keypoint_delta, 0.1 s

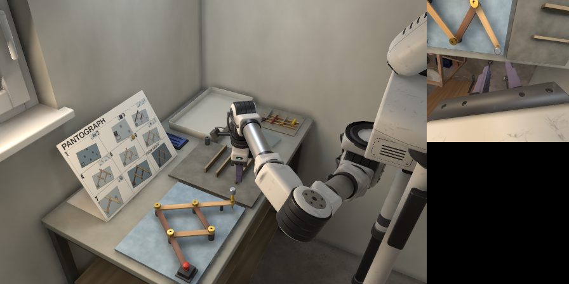R 87 749 866, 0 100 0, 15 0 99, 33. Camera 928, 0 59 81, 100 -1 0

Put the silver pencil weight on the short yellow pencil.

R530477491500500500500500500
